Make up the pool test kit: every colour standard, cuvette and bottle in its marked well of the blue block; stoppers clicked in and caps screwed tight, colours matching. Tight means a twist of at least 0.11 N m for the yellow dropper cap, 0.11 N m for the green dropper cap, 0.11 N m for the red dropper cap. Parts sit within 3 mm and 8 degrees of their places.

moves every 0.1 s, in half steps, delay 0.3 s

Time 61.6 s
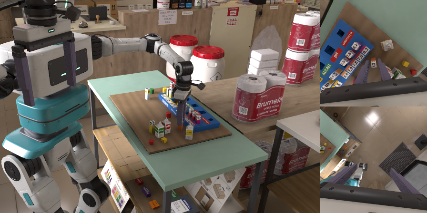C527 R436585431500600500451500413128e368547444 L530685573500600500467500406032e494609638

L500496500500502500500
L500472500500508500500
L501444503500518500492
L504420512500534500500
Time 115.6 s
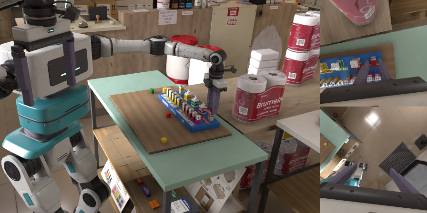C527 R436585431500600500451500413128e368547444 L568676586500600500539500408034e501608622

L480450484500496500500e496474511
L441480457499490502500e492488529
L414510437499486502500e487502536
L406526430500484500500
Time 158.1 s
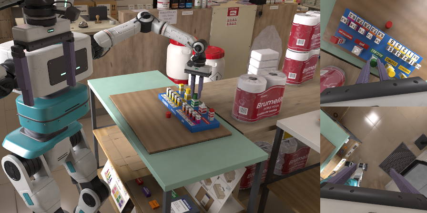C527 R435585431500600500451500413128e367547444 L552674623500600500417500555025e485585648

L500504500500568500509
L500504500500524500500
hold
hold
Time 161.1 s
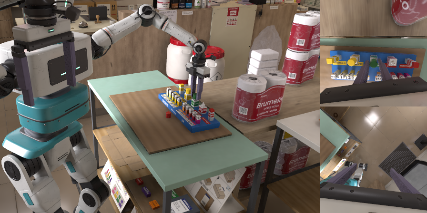C527 R435585431500600500451500413128e367547444 L552675623500600500565500424034e486575640

L500500500499390502500
L498500499499392502500
L500500500500392500500
L500500500500398500487
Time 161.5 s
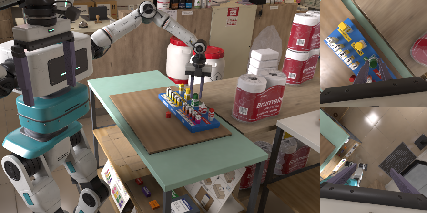C527 R435585431500600500451500413128e367547444 L552675623500600500600500499034e487571635

L500500500500438500500
L500500500500480500500
hold
hold
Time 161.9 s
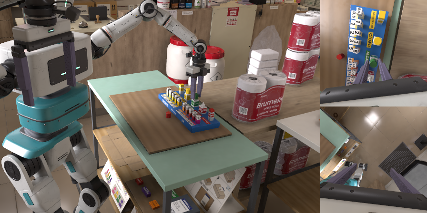C527 R435585431500600500451500413128e367547444 L552675623500600500575500566034e489568629

hold
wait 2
L500500500500546500500
L500500500500592500500
L500500500500608500500
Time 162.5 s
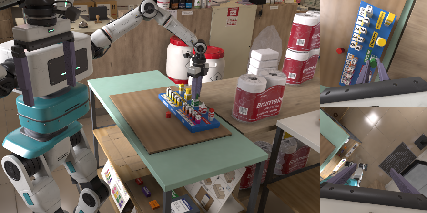C527 R435585431500600500451500413128e367547444 L552675623500600499562500578025e489567628

L500500500500610500500
L500500500500610500500
L500500500500608500500
L500500500500608500500
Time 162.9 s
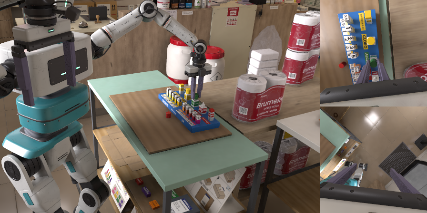C527 R436585431500600500451500413128e367547444 L552675623500600500594500533025e488570633

L500500500498610499500
L500500500498610499500
L500500500498610499500
L500500500500610500500
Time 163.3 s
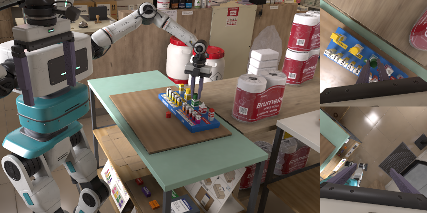C527 R435585431500600500451500413128e367547444 L552675623500600500588501452025e487574638

L500500500500608500500
L500500500498608499500
L500502500498610499500e495522519
L500502500498610499500
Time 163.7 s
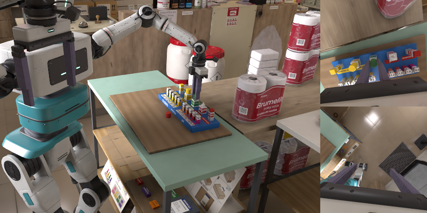C527 R435585431500600500451500413128e367547444 L552675623500600500522500402025e486578642

L500500500498610499500
L500500500500610500500
L501500498500610500500
L501500498500608500500
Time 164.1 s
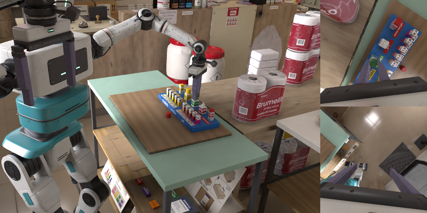C527 R435585431500600500451500413128e367547444 L552675623500600500442500419025e485582646

L500500500498610499500
L500500500498610499500
L500500500500610500500e499518508
L501500498500610500500
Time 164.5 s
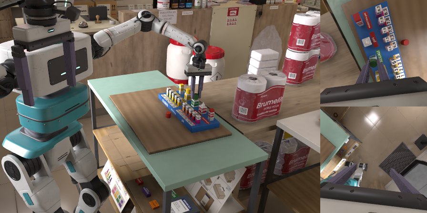C527 R435585431500600500451500413128e367547444 L552675623500600500401500489025e485584647

L500500500500608500500
L500500500500610500500
L500500500500602500510
L500500500500562500509
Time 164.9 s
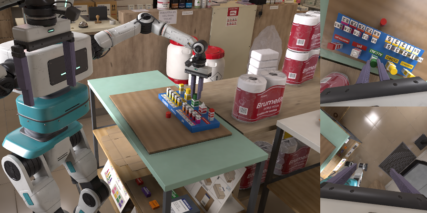C527 R435585431500600500451500413128e367547444 L552675623500600500426500567025e485587649

L500500500500522500500
hold
hold
hold
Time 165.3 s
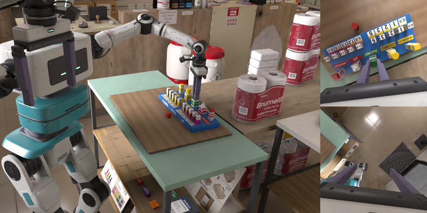C527 R435585431500600500451500413128e367547444 L552675623500600500485500599025e485588649

L500500500500452500500
L500500500500406500500
L500500500500392500500
L500500500500390500500e501496498
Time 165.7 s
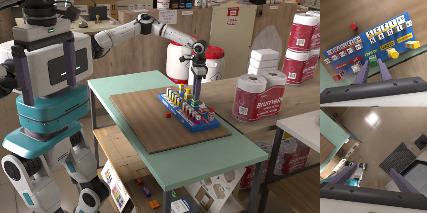C527 R435585431500600500451500413128e367547444 L552675623500600500482500598034e485588649

L500500500500390500500
L500500500500390500500
L500500500500390500500
L500500500500390500500
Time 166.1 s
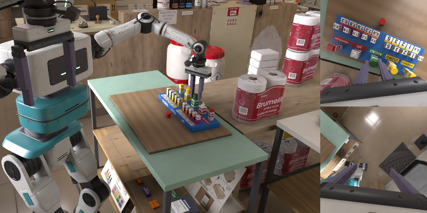C527 R435585431500600500451500413128e367547444 L552675623500600500415500553034e485586649

L500500500500390500500e499494497
L500500500500390500500
L500500500500390500500
L501498498500390500500
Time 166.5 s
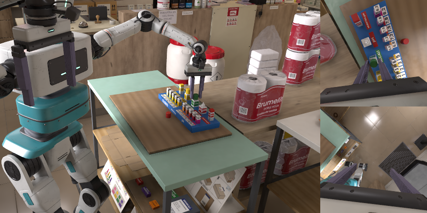C527 R435585431500600500451500413128e367547444 L552675623500600500404500472034e485584647

L500500500500392500500
L500500500500392500500
L500500500500390500500
L500500500500390500500
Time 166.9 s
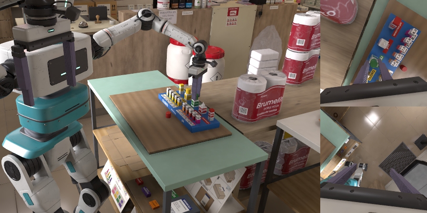C527 R435585431500600500451500413128e367547444 L552675623500600500457500409034e486581645

L500500500500390500500
L500500500502390501500e503486486
L501500498502390501500
L500500500500390500500
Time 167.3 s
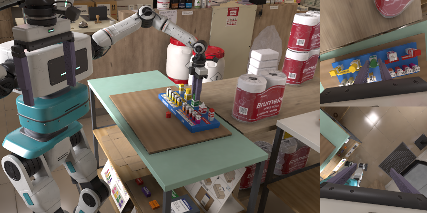C527 R435585431500600500451500413128e367547444 L552675623500600499539499408034e486578643

L500498500500392500500
L500498500500392500500
L500500500500390500500
L498502499499390502500
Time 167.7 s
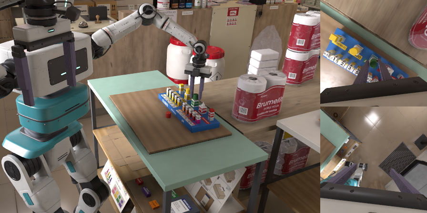C527 R436585431500600500451500413128e367547444 L552675623500600500595500469034e487574639

L498500499499390502500
L500500500502398501488
L500500500502438501500
L500500500500480500500
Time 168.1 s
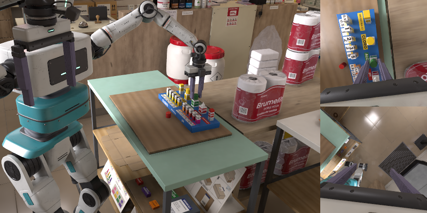C527 R435585431500600500451500413128e367547444 L552675623500600499587501550034e488570633

hold
hold
hold
L500500500500500500496
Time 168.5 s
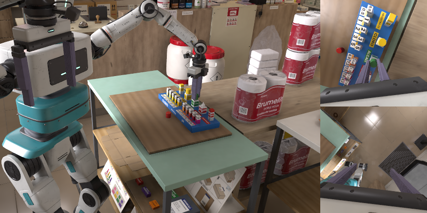C527 R435585431500600500451500413128e367547444 L552675623500600500561500579026e489568628

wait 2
L500500500500548500500
L500500500500594500500
L500500500500608500500
L500500500500610500500
L500500500498610499500
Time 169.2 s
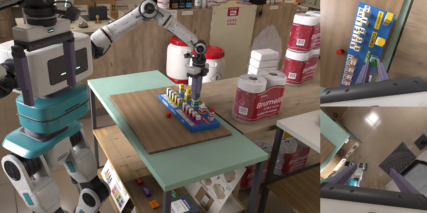C527 R435585431500600500451500413128e367547444 L552675623500600500572500569026e489568630

L500500500498610499500
L500500500500610500500
L500500500500610500500
L500500500498610499500
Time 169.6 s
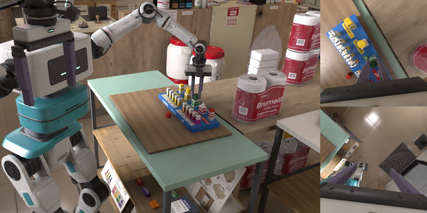C527 R436585431500600500451500413128e367547444 L552675623500600500600500492026e487572636

L500500500498610499500e493524525
L500500500500610500500
L500502500500610500500
L500502500498610499500
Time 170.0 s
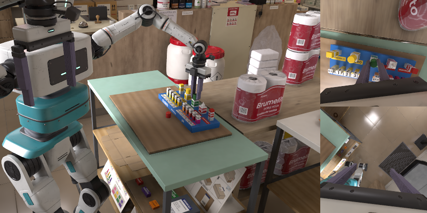C527 R436585431500600500451500413128e367547444 L552675623500600500560500420026e486576641

L500500500498610499500
L500500500500610500500
L500500500500610500500
L500500500500608500500
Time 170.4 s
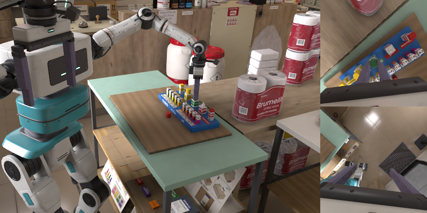C527 R435585431500600500451500413128e367547444 L552675623500600500480500402026e486580645

L500500500500610500500
L500500500500610500500
L500500500500610500500
L500500500500610500500e499516508
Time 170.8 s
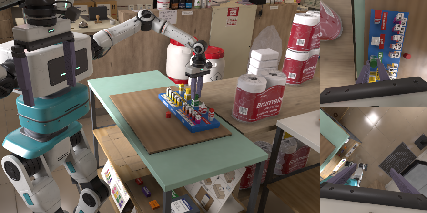C527 R436585431500600500451500413128e367547444 L552675623500600500414500450026e485583647

L500500500500610500500
L500502500500610500500
L500500500500610500500
L500500500500610500500
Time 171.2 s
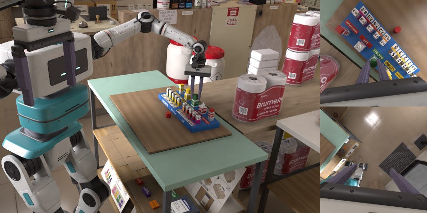C527 R435585431500600500451500413128e367547444 L552675623500600500402500522026e485586648

L500500500500602500510
L500500500500564500509
hold
hold
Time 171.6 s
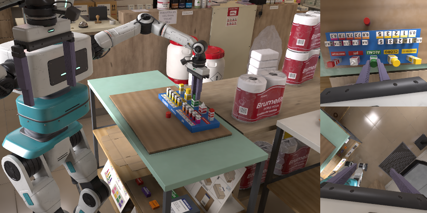C527 R436585431500600500451500413128e367547444 L552676623500600499461501592026e485588649

hold
hold
hold
hold
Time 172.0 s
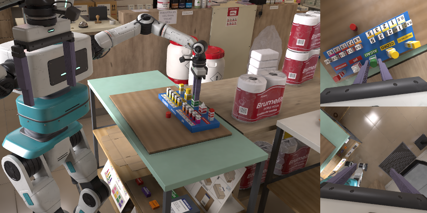C527 R435585431500600500451500413128e367547444 L552676623500600499488501599035e485588649

L500500500500454500500e502502501
L500500500500408500500
L500502500500394500500
L500500500500394500500
L500498500500392500500
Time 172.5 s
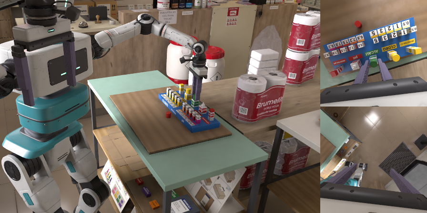C527 R436585431500600500451500413128e367547444 L552675623500600499464501593035e485588649

L500500500499392502500e501496496
L500500500499392502500
L500500500500392500500
L501500498501392498500
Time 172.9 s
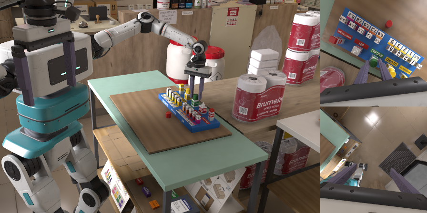C527 R435585431500600500451500413128e367547444 L552675623500600500407500537035e485586649

L499500497500392500500
L500500500500392500500
L501500503500392500500e502492494
L500500500500394500500
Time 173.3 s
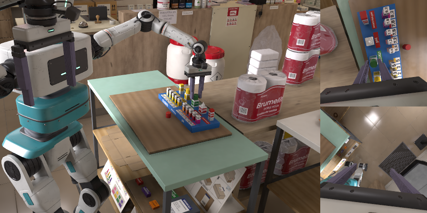C527 R435585431500600500451500413128e367547444 L552676623500600500410500456035e485584647

L500500500500392500500
L500500500500392500500
L500500500500392500500
L500500500499392502500
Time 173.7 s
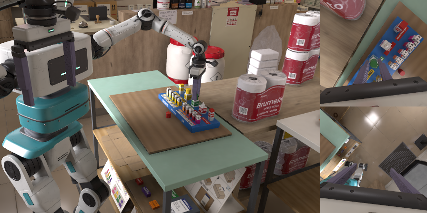C527 R435585431500600500451500413128e367547444 L552676623500600500471500404035e485581646

L500500500499400502483
L500500500502438501500
hold
hold
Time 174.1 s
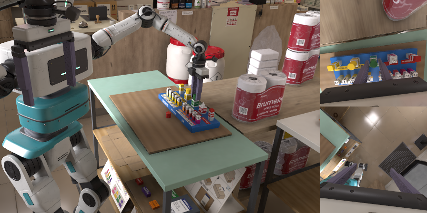C527 R435585431500600500451500413128e367547444 L552676623500600499551499414035e486578642

hold
hold
hold
hold
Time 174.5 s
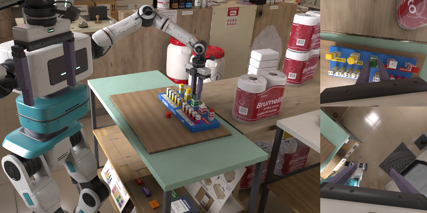C527 R435585431500600500451500413128e367547444 L552676623500600500565500424025e487576641

L500500500500546500490
L500500500498594499500
L500500500498608499500e494524523
L500502500500608500500
L500502500500610500500
L500502500498610499500
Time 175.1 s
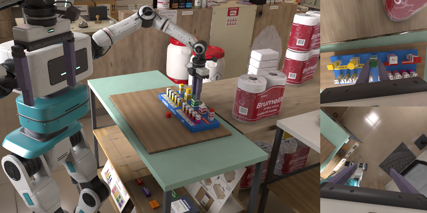C527 R436585431500600500451500413128e367547444 L552676623500600500535500406025e486578642

L500502500498608499500
L500502500500608500500
L500502500500610500500
L500502500500610500500
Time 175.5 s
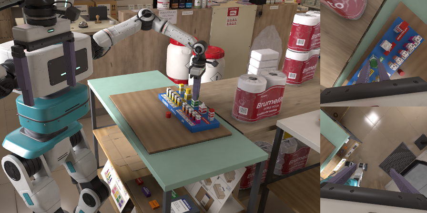C527 R435585431500600500451500413128e367547444 L552676623500600500453500411025e485582646

L500502500500610500500
L500502500500610500500
L500502500500608500500
L500502500500610500500e499516508
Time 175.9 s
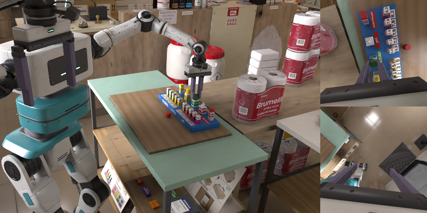C527 R435585431500600500451500413128e367547444 L552676623500600500403500476025e485584647

L500502500500612500500
L501504503500606500500
L500504500499576502490
L500502500500540500490
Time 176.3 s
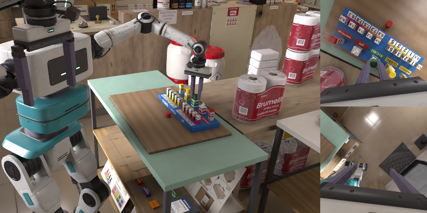C527 R435585431500600500451500413128e367547444 L552676623500600500417500555025e485587649

L500502500500518500500
hold
hold
hold
